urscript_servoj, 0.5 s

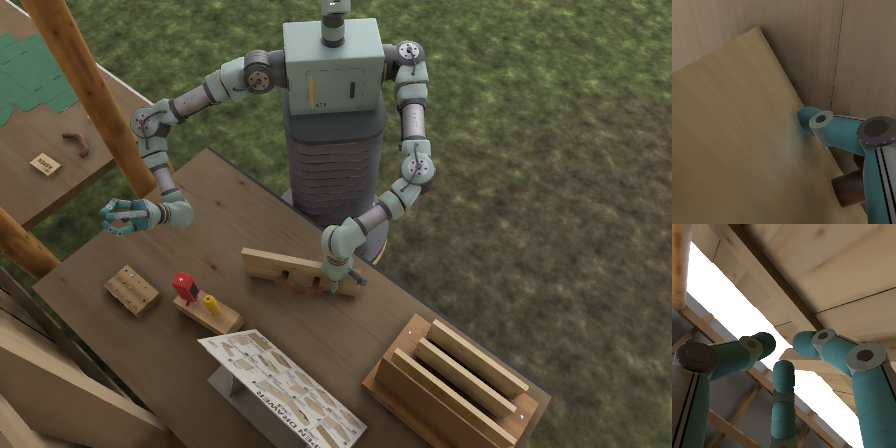R joints 14 72 -49 94 -25 -124 62, 425 -638 1062, 45 -58 69, 87 46 -18, 16, tips 0 -16 146, 14 8 146, -14 8 146. L joints 79 0 -96 61 -125 95 16, 555 -42 821, 1 -1 -100, 96 -30 1, 11, tips 0 19 145, 4 -9 140, -5 -9 141. Torso joints 357. Base. Camera 1151 -135 2141, -51 7 -86, 11 99 2
servoj([0.2502, 1.2562, -0.8612, 1.6430, -0.4389, -2.1645, 1.0888]) # right
rq_move(226) # right
set_thumb([0.000, -0.016, 0.146]) # right
set_index([0.014, 0.008, 0.146]) # right
set_middle([-0.014, 0.008, 0.146]) # right
servoj([1.3845, 0.0071, -1.6722, 1.0707, -2.1862, 1.6510, 0.2866]) # left
rq_move(236) # left
set_thumb([0.000, 0.019, 0.145]) # left
set_index([0.004, -0.009, 0.140]) # left
set_middle([-0.005, -0.009, 0.141]) # left
set_torso([0.357])
set_base([0.000, 0.000, 0.0000])

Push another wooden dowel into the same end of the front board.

servoj([0.1564, 1.1422, -0.4637, 1.7024, 0.1203, -2.2810, 1.1592]) # right
rq_move(225) # right
servoj([1.3568, -0.0020, -1.6807, 1.0441, -2.1880, 1.6352, 0.2785]) # left
rq_move(179) # left
set_thumb([0.000, -0.024, 0.111]) # left
set_index([-0.028, 0.016, 0.098]) # left
set_middle([0.028, 0.016, 0.099]) # left
set_base([0.000, 0.000, 0.0003])
